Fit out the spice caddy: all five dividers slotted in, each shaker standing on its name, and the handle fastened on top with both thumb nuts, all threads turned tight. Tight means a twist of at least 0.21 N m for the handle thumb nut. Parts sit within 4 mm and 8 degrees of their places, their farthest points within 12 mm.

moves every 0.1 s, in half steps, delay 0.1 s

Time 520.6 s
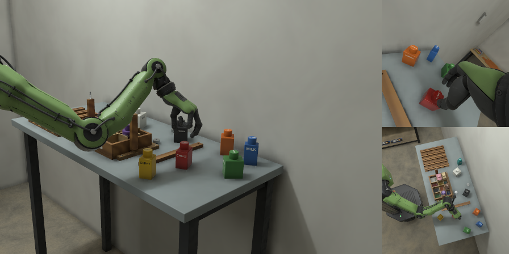C518 R500607564500600500595500469041t515519625i524575626m507575625r490540566e432597527

R500538500
R499534502
R499526502
hold
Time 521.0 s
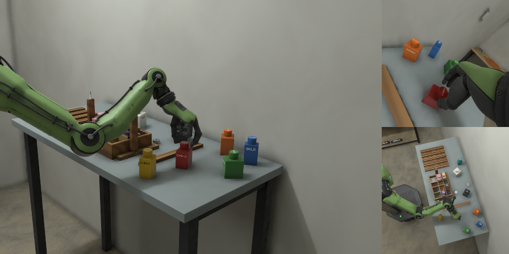C518 R500614564500600500595500469041t515519625i524575626m507575625r490540566e429601526

R500504500
hold
Rt500506500i500494500m499495500
hold
Ri500494500m500495500
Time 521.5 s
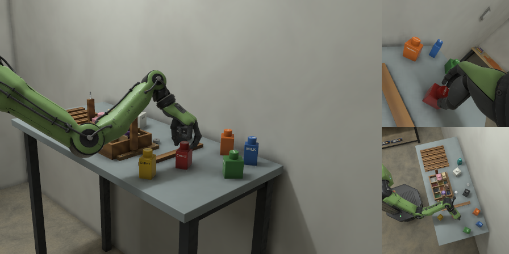C518 R500616564500600500595500469036t515522625i524572626m506572625r490540566e429601525

Rt500505500i500494500m500495500
Rt500504500i500494500m500495500
Rt500505500i500494500m500495500
Rt500500499i500499499m500495500
